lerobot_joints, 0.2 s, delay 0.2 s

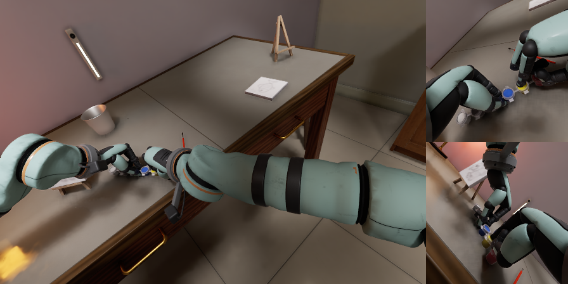R joints 114 5 -81 73 -147 23 -136, 482 353 21, 12 53 -84, 18 82 55, 0, tips 18 37 67, 13 49 107, 5 37 62. L joints -18 77 47 132 -134 75 -139, 471 403 14, 11 -27 -96, -92 -39 0, 0, tips 12 -34 105, 14 -43 105, 6 -37 57. Torso joints 43. Camera 305 42 366, 58 43 -69, 42 -89 -20
{"right_j1.pos": 114.3, "right_j2.pos": 4.6, "right_j3.pos": -80.6, "right_j4.pos": 73.0, "right_j5.pos": -146.7, "right_j6.pos": 23.2, "right_j7.pos": -136.0, "right_grip.pos": 0, "right_thumb_x.pos": 17.9, "right_thumb_y.pos": 37.0, "right_thumb_z.pos": 67.5, "right_index_x.pos": 13.0, "right_index_y.pos": 48.9, "right_index_z.pos": 106.8, "right_middle_x.pos": 5.1, "right_middle_y.pos": 36.8, "right_middle_z.pos": 62.4, "left_j1.pos": -17.5, "left_j2.pos": 77.5, "left_j3.pos": 47.5, "left_j4.pos": 132.5, "left_j5.pos": -134.1, "left_j6.pos": 74.7, "left_j7.pos": -139.4, "left_grip.pos": 0, "left_thumb_x.pos": 12.1, "left_thumb_y.pos": -34.3, "left_thumb_z.pos": 104.7, "left_index_x.pos": 14.0, "left_index_y.pos": -42.5, "left_index_z.pos": 105.3, "left_middle_x.pos": 5.8, "left_middle_y.pos": -37.0, "left_middle_z.pos": 57.3, "t1.pos": 42.8}

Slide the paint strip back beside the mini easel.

{"right_j1.pos": 114.5, "right_j2.pos": 3.3, "right_j3.pos": -82.0, "right_j4.pos": 70.9, "right_j5.pos": -145.3, "right_j6.pos": 22.4, "right_j7.pos": -136.4, "right_grip.pos": 0, "right_thumb_x.pos": 17.8, "right_thumb_y.pos": 37.1, "right_thumb_z.pos": 67.6, "right_index_x.pos": 15.9, "right_index_y.pos": 34.0, "right_index_z.pos": 102.1, "right_middle_x.pos": 5.0, "right_middle_y.pos": 36.1, "right_middle_z.pos": 62.3, "left_j1.pos": -17.4, "left_j2.pos": 77.6, "left_j3.pos": 47.8, "left_j4.pos": 132.2, "left_j5.pos": -133.6, "left_j6.pos": 74.8, "left_j7.pos": -139.7, "left_grip.pos": 0, "left_thumb_x.pos": 13.7, "left_thumb_y.pos": -40.2, "left_thumb_z.pos": 102.9, "left_index_x.pos": 14.6, "left_index_y.pos": -39.4, "left_index_z.pos": 103.9, "left_middle_x.pos": 5.8, "left_middle_y.pos": -37.1, "left_middle_z.pos": 57.1, "t1.pos": 41.2}
